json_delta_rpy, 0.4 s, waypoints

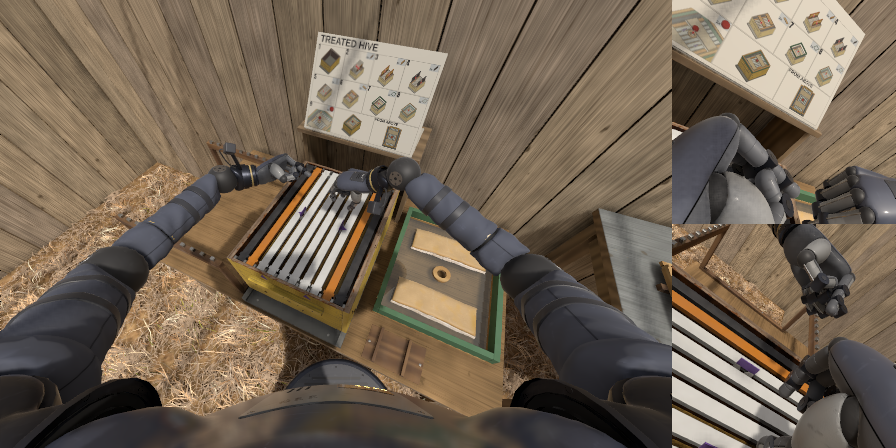R 588 -19 384, 14 17 -97, 45 87 22, 23, tips 15 22 126, 15 75 127, 6 44 80, -10 40 69, -21 39 61. L 633 83 451, -28 -94 -21, -96 29 0, 0, tips 21 -44 80, 18 -48 125, 6 -43 75, -10 -40 66, -22 -39 60. Base. Head 0 54. Camera 123 0 923, 58 0 -81, 0 -100 0

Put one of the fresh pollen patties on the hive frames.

{"right": {"position": {"x": 0.2, "y": 0.0, "z": 0.1}, "grip": 1.00, "thumb": {"thumb_x": 0.0, "thumb_y": -57.8, "thumb_z": -19.4}, "index": {"index_x": 4.4, "index_y": 53.0, "index_z": -18.4}, "middle": {"middle_x": -1.7, "middle_y": 86.1, "middle_z": 28.7}, "ring": {"ring_x": -1.0, "ring_y": 83.9, "ring_z": 39.0}, "little": {"little_x": -10.8, "little_y": 82.1, "little_z": 28.0}}, "left": {"position": {"x": 0.2, "y": 0.1, "z": 0.1}, "thumb": {"thumb_x": 0.0, "thumb_y": -0.1, "thumb_z": 0.1}, "index": {"index_x": 0.0, "index_y": 0.0, "index_z": 0.2}, "middle": {"middle_x": 0.1, "middle_y": 0.4, "middle_z": 0.2}, "ring": {"ring_x": 0.0, "ring_y": 0.0, "ring_z": -0.1}, "little": {"little_x": 0.6, "little_y": -0.2, "little_z": 0.7}}}
